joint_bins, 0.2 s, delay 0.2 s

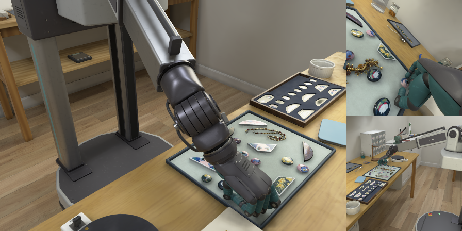R joints 18 69 228 34 -41 -55, 788 -161 752, 4 1 -100, 96 28 4, 13, tips 17 25 104, 17 70 105, 6 36 87, -9 31 78, -18 32 70. Torso joints 697. Base. Camera 989 -553 1234, -63 57 -53, 67 74 0

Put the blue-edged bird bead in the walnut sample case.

128 128 128 128 128 128 10 128 128 128 129 125 127 128 128 128 128 128 128 128 128 128 128 128 128 128
